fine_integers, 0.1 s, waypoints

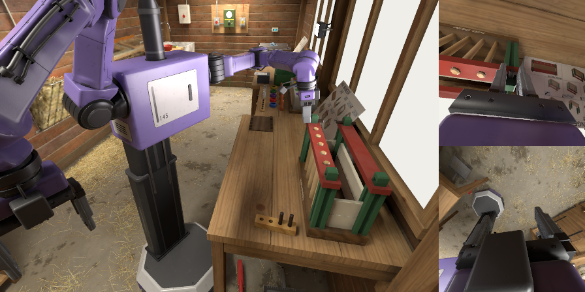R 366 -459 328, 0 0 -100, 0 -100 0, 94. L 430 396 242, 15 9 -98, -47 88 0, 26. Base. Camera 710 -461 638, -55 64 -53, 76 65 -2
36619,-45934,32810,31412,12,13,9400,42997,39614,24221,-7264,28785,703,2562,0,0,0

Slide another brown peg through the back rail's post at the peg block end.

36525,-45993,32781,31409,18,14,9400,42720,39445,27373,-7365,28842,579,2562,1,-1,-3
